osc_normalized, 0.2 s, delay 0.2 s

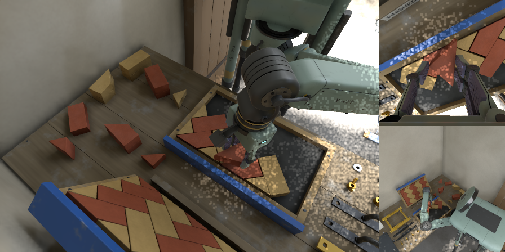R 596 21 962, 0 -1 -100, -61 -79 1, 50. Base. Camera 860 20 1454, -48 -23 -84, -42 91 -1

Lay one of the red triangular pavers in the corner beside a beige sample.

[0.074, 0.328, -0.020, 0.009, -0.004, -0.167, 0.31, 0.000, 0.000, 0.000]
